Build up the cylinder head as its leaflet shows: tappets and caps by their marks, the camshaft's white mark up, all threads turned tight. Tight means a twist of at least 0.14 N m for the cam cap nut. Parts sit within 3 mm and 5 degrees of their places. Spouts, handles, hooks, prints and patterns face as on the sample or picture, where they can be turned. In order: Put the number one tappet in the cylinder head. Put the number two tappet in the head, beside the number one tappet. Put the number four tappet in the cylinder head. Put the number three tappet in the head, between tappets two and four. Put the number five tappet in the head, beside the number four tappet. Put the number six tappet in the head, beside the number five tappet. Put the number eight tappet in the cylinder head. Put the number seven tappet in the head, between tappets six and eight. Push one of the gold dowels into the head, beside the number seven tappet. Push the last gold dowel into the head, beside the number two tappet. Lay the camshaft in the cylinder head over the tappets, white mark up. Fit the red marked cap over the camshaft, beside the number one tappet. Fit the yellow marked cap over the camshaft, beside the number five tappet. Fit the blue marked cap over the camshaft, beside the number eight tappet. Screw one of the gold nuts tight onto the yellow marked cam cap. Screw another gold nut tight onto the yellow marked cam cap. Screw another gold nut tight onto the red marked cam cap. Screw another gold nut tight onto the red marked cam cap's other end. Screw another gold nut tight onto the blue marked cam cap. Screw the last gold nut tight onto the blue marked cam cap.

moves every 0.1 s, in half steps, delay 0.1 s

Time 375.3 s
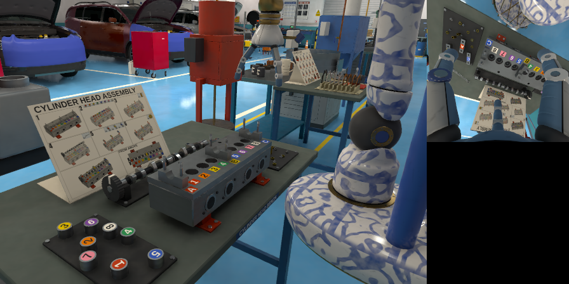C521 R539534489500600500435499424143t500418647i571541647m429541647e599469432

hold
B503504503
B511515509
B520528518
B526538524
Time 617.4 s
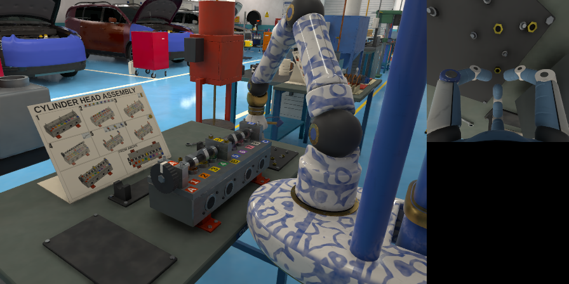C521 R541612527500600499442499418024t500480632i517510633m483510632e561490474

R500516500t500501500i499499499m501499499
R500534500502500500500t500503499i496498498m504498498
R500538500t500501500i499500500m501500500
R500530500t500502499i497498499m503499499
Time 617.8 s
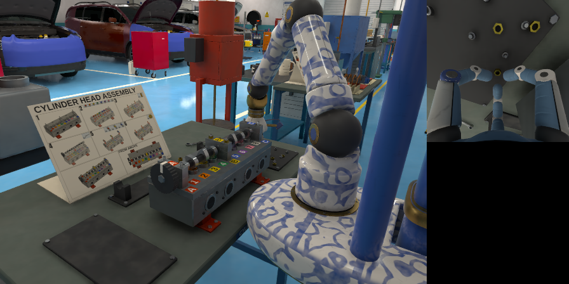C521 R541615527500600500442500418021t500481632i516509632m484509632e560492476

R500518500t500504501i497498501m503499501
R500508500m503498501
R500502500t500504501i497498501m503498501
Rt500504500i496498500m504497500
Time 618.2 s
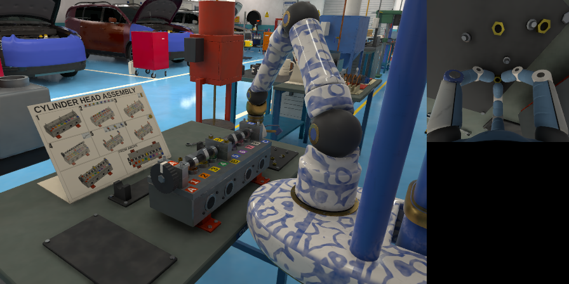C521 R541620527500600500442500418014t500485632i513507632m488508632e559494478

Rt500504500i496498500m504497500
Rt500500499i498499499m501499499
Rt500502497i496498496m504498496
Rt500504496i493496494m506496494
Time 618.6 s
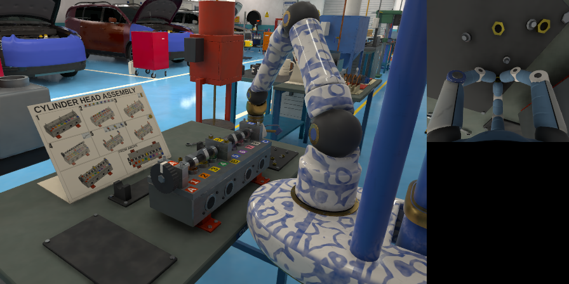C521 R541620527500600500442500418010t500487633i511506633m489506633e559494478

hold
Ri495497496m506497496
R500490500
R500474500500498500500
R500452500500492500500
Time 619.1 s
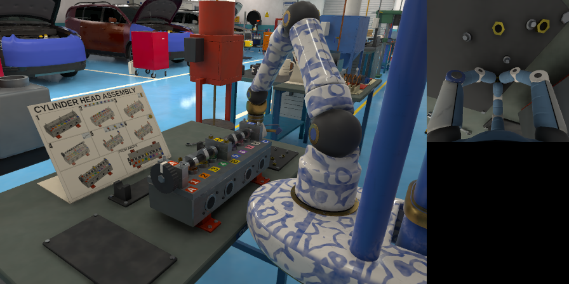C521 R541618527500600500442500418009t500487631i510506631m490506631e559494477

R500430500500480498500
R500410500498470498500
R502398500498464500500
R500394498498462500500
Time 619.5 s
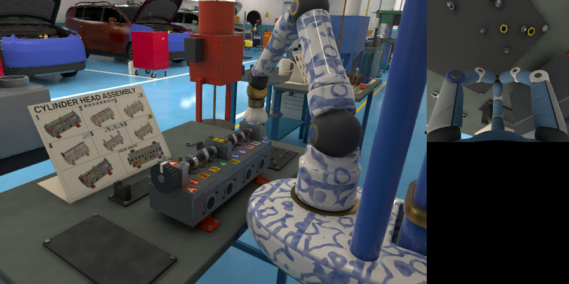C521 R541602527500600500456500410009t500487631i510506631m490506631e562487471

R497392492500460500500
R488398479500460500500
R477406460498460500500
R467422441498460500500
